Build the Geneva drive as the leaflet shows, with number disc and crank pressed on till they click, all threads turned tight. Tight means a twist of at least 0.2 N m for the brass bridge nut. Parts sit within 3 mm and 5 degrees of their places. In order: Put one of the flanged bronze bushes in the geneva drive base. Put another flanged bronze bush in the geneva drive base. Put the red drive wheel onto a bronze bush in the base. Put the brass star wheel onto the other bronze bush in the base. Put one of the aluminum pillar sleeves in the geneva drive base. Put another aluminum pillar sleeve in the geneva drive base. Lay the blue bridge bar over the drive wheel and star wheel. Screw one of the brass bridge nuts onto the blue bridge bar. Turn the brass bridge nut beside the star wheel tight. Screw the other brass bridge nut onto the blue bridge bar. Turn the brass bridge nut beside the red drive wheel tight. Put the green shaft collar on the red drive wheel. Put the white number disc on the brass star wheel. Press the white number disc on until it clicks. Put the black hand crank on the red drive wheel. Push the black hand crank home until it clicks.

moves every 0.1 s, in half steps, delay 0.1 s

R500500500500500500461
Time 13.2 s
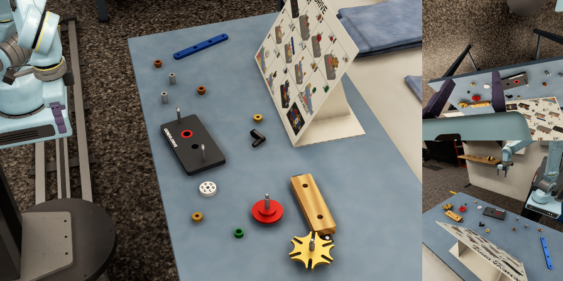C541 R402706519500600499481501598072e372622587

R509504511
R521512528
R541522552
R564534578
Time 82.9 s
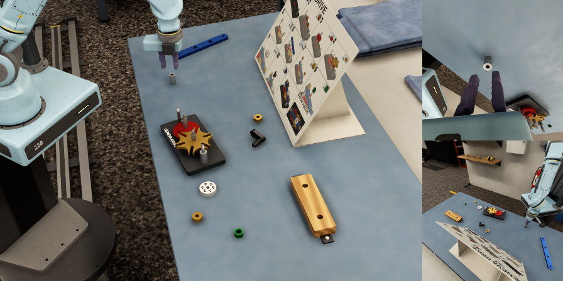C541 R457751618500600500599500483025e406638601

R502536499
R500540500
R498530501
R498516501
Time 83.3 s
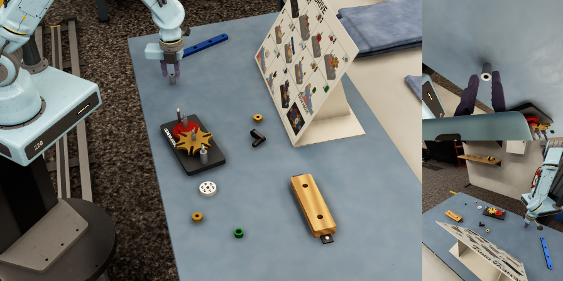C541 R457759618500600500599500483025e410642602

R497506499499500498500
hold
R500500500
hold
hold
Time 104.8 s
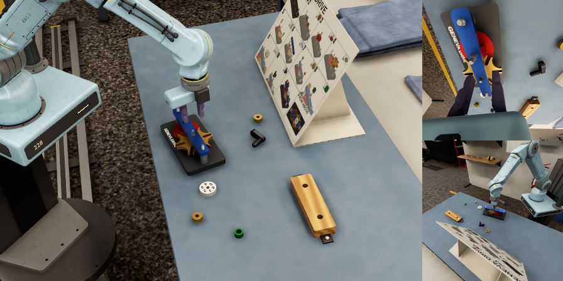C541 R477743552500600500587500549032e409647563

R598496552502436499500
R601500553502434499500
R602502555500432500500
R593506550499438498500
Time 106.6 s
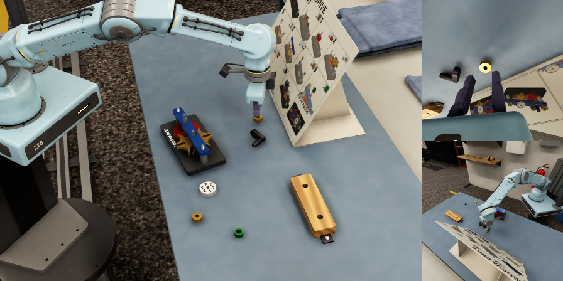C541 R514757572500600500519500598032e436682572

R501530497
R498514496
hold
hold
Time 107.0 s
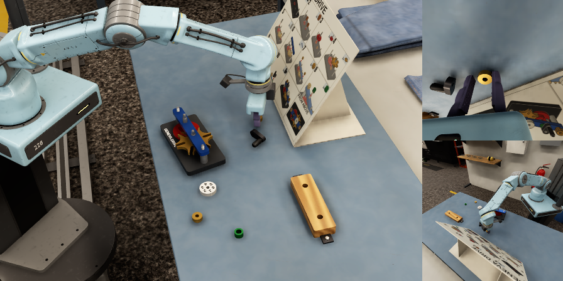C541 R514764572500600500519500598032e437686571

hold
hold
R500500500500500500468
hold
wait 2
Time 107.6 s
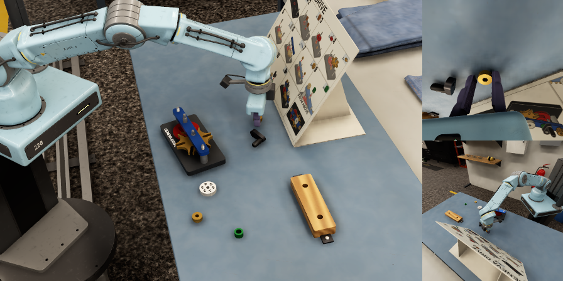C541 R514764571500600500519500598025e437686571

hold
hold
R500492500
R500478500
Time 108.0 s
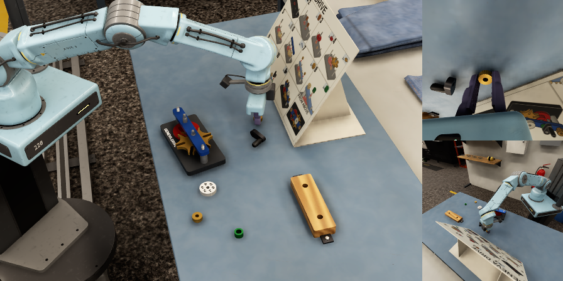C541 R514764571500600500519500598023e437686571

R495456494500490500500
R485432482500472500500e475456478
R474418468502450499500
R463424457502432499500
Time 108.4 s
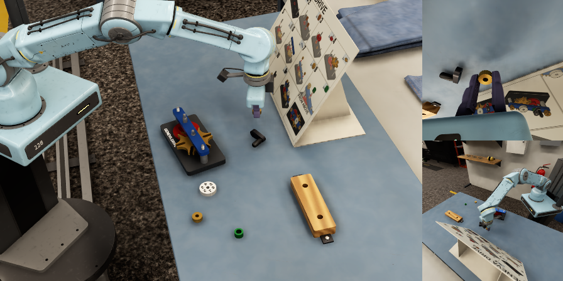C541 R513755570500600500510500600023e435680569

R460446455500420500500
R458468451500416500500
R459486448500418500500
R457492449500418500500
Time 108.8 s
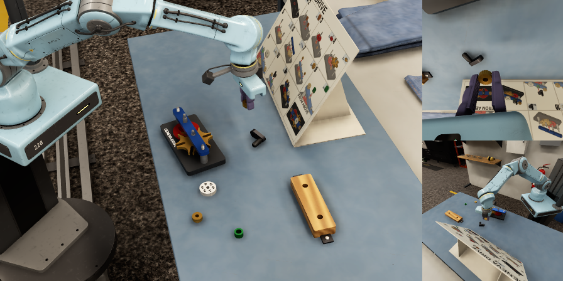C541 R504742560500600500454500589023e426669560

R457492449500416500500
R458492451500416500500
R459492448499416498500
R457492449502416499500e457488449
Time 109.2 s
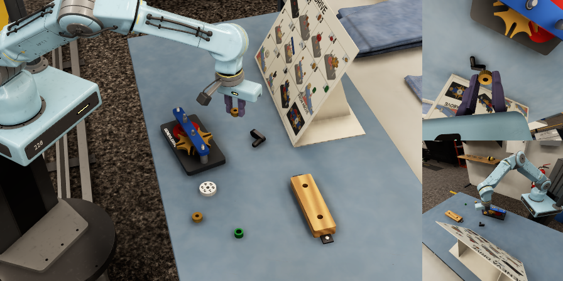C541 R495741549500600500411500545023e418664550

R458494451500418500500e460492450
R459494448500416500500
R459492448500416500500
R457492449500416500500
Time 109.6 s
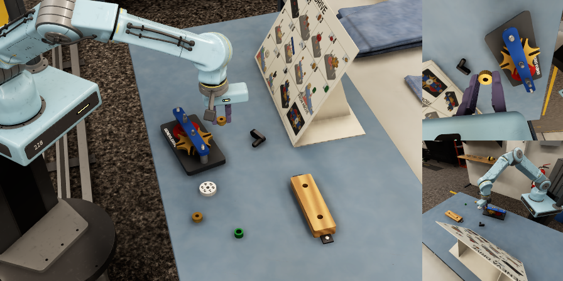C541 R485739537500600500402500482023e408661540

R461500452500420500500
R467512460500432500500
R476524471500452500500
R487526486502474499500
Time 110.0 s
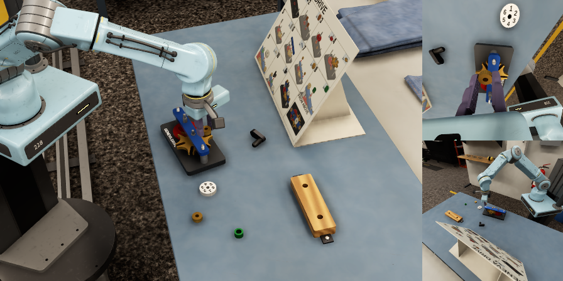C541 R477739527500600499428500431023e400660532

R496522495
R501510497500498500500
hold
R500500500
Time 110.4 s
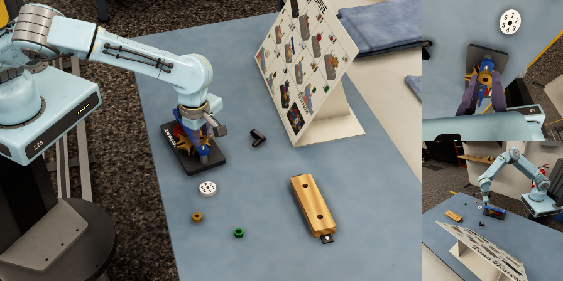C541 R475744525501600500437501423023e399662529

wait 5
R500502500
R499506503498500501500
R499510503
R499510503
R498510501
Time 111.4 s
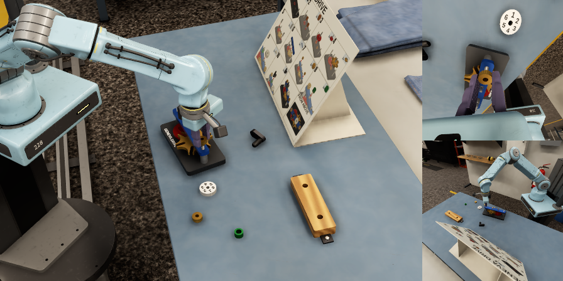C541 R475745525500600499437500423023e400662530

R500510500
R500510500
R500508500
R500506500
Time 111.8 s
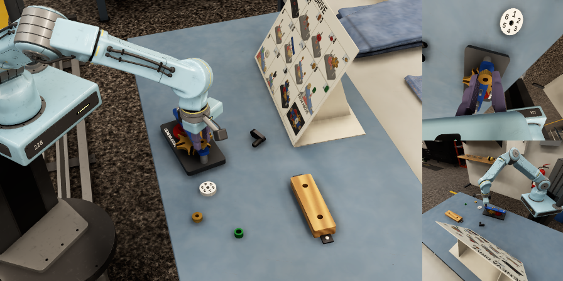C541 R475747526500600499436500423023e400663529

R500504500
hold
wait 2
R497504503500542500500e508480527
R494504507500584500500e514466544
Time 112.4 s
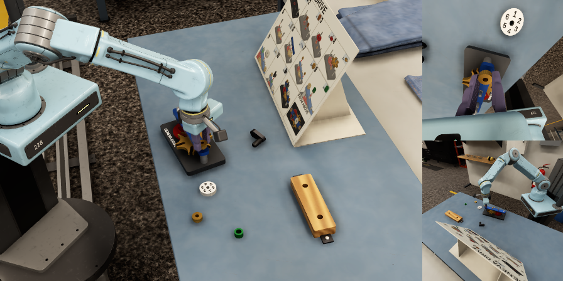C541 R475748526500600499437500423023e400664529

R495504509500600500500
R496504511500602500500
R497504512500604500500
R499504512500604500500
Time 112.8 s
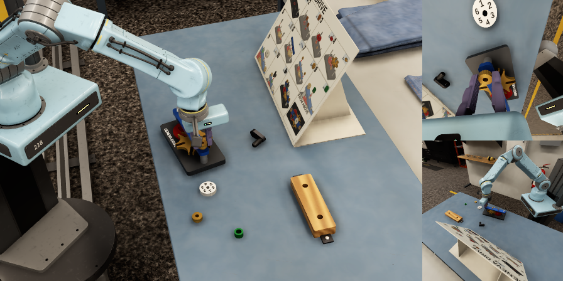C541 R474748527500600499402500481023e403658537

R501504513500606500500
R503504512500606500500
R505504511500608500500
R505504511500610500500
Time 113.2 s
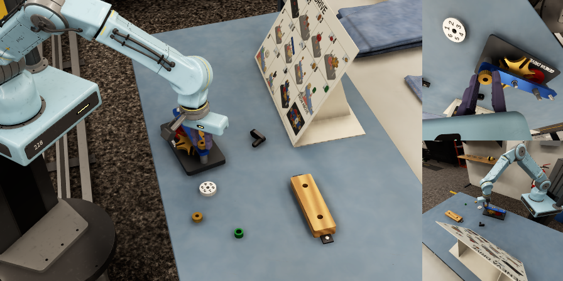C541 R475748529501600499418501557023e406655544

R506506508500612500500
R508506507502612499500
R509506505502614499500
R508506503501616502500
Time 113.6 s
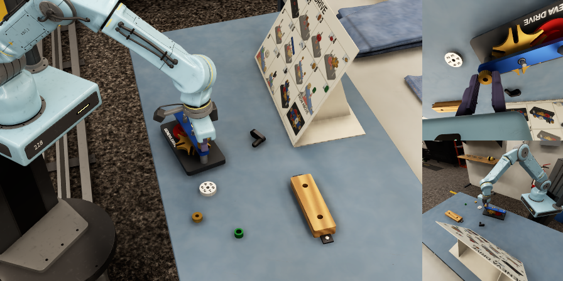C541 R477748530501600499486501599023e410654551

R509506500503614501500
R508506499503614501500
R507506497503616501500
R505506496502614499500
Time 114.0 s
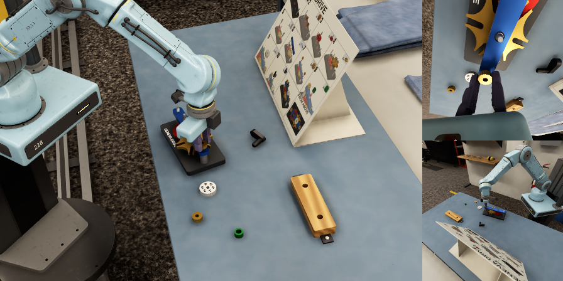C541 R479748529501600498567501574023e415655558

R504506494502616499500
R501506493502614499500
R499506494502614499500
R497506493502614499500e514508520
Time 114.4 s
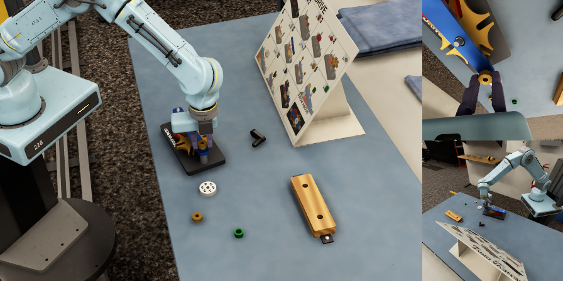C541 R480748527500600498600500497023e419656565

R495506494501616497500
R493506494501616497500
R491506495502616499500
R490506498500616500500
